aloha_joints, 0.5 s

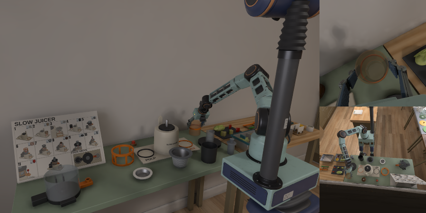R joints 42 66 44 86 79 -28 72, 739 -180 810, 59 -15 -80, -25 -97 0, 89. Torso joints 332. Base. Camera -467 737 1401, 85 -44 -29, -46 -89 1
[0.738, 1.144, 0.770, 1.495, 1.376, -0.484, 1.262, 0.64, 0.332, 0.000, 0.000, 0.000]

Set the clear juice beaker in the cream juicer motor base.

[0.838, 1.052, 0.830, 1.625, 1.520, -0.377, 0.955, 0.62, 0.332, 0.000, 0.000, 0.000]
